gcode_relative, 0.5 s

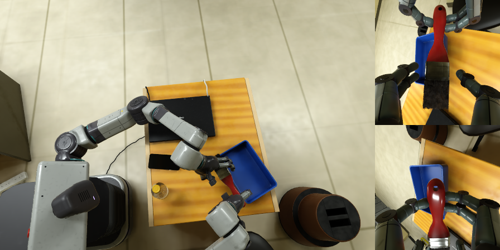R 861 -29 162, 44 26 -86, -80 -33 -51, 23, tips 0 -22 129, 12 19 130, -12 18 130. L 806 68 186, 58 -17 -79, -79 -32 -52, 74, tips 0 46 145, 12 -45 147, -12 -45 147. Camera 663 -50 1089, 3 34 -94, 99 -11 0

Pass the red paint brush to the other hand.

T1 G91 G1 X0.0 Y0.0 Z0.0 A0.0 B0.0 C0.0 S8.4
T2 G91 G1 X4.5 Y-1.4 Z-6.3 A0.0 B0.0 C0.0 S70.0
T2 M100 (thumb) 0.0 -2.6 -0.3
T2 M100 (index) 0.0 3.8 0.0
T2 M100 (middle) 0.0 3.8 0.0
